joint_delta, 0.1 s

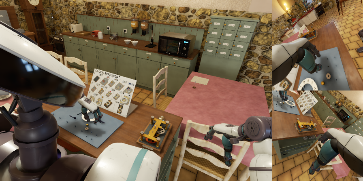R joints 10 54 26 124 75 -89 -10, 495 -456 251, 0 0 -100, 87 50 0, 119, tips 21 -14 152, 30 130 154, 6 130 155. L joints 97 63 -102 101 118 -49 -62, 613 262 112, 1 -2 -100, -10 99 -2, 31, tips 21 -32 153, 34 -83 155, 9 -84 154. Torso joints 542. Base. Camera -108 -245 837, 83 25 -50, 30 -95 3

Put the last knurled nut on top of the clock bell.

R501501499500500500501500t500500500i500500500 L480541483518445592608499t500500500i500500500m500500500 B500500500
